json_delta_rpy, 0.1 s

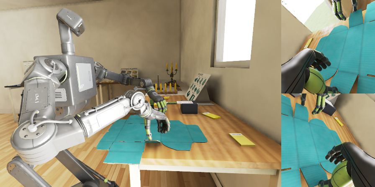R 472 -144 64, 9 10 -99, 65 75 13, 55, tips 12 8 124, 21 78 126, 4 78 125, -12 79 122, -27 80 109. L 482 138 64, 10 -11 -99, -62 77 -14, 55, tips 12 -8 124, 21 -78 126, 4 -78 125, -12 -78 122, -27 -80 109. Base. Camera 482 -754 360, -11 98 -18, 99 10 -4

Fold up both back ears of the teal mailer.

{"right": {"position": {"x": 0.0, "y": -1.9, "z": 3.1}, "grip": 0.37, "thumb": {"thumb_x": 0.6, "thumb_y": 1.6, "thumb_z": -0.5}}, "left": {"position": {"x": -0.1, "y": 1.9, "z": 3.6}, "grip": 0.37, "thumb": {"thumb_x": 0.4, "thumb_y": -1.8, "thumb_z": -0.5}}}
